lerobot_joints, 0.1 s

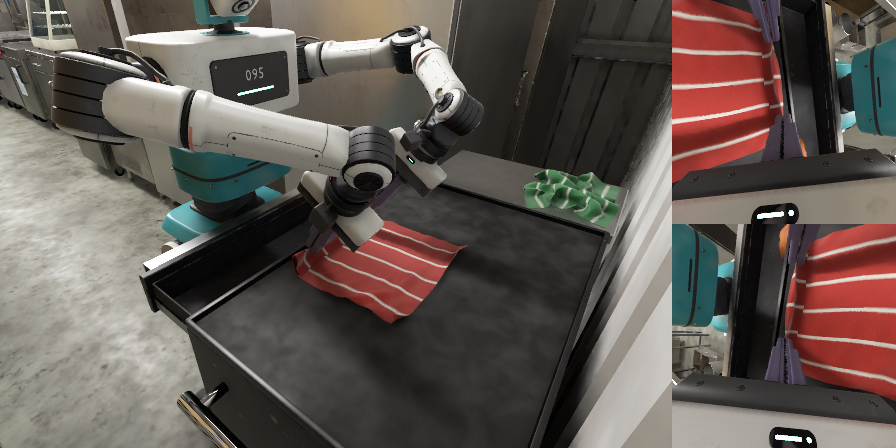R joints 104 27 -116 75 -41 92 -47, 418 -130 1003, -53 21 -82, 84 0 -55, 2. L joints 100 13 -111 66 -39 91 -41, 418 24 1004, -54 -21 -81, -83 0 55, 2. Torso joints 401. Base. Camera 780 -538 1382, -52 67 -53, 79 61 0
{"right_j1.pos": 103.8, "right_j2.pos": 27.4, "right_j3.pos": -115.5, "right_j4.pos": 74.8, "right_j5.pos": -41.5, "right_j6.pos": 92.1, "right_j7.pos": -47.2, "right_grip.pos": 2, "left_j1.pos": 100.3, "left_j2.pos": 12.6, "left_j3.pos": -111.0, "left_j4.pos": 65.8, "left_j5.pos": -39.3, "left_j6.pos": 90.5, "left_j7.pos": -40.5, "left_grip.pos": 2, "t1.pos": 401.1, "forward.pos": 0.0, "left.pos": 0.0, "turn_left.pos": 0.0}

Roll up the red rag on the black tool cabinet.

{"right_j1.pos": 99.1, "right_j2.pos": 21.5, "right_j3.pos": -115.3, "right_j4.pos": 60.9, "right_j5.pos": -39.5, "right_j6.pos": 99.5, "right_j7.pos": -51.8, "right_grip.pos": 4, "left_j1.pos": 95.8, "left_j2.pos": 6.4, "left_j3.pos": -111.1, "left_j4.pos": 50.4, "left_j5.pos": -37.9, "left_j6.pos": 99.1, "left_j7.pos": -45.7, "left_grip.pos": 4, "t1.pos": 401.1, "forward.pos": 0.0, "left.pos": 0.0, "turn_left.pos": 0.0}
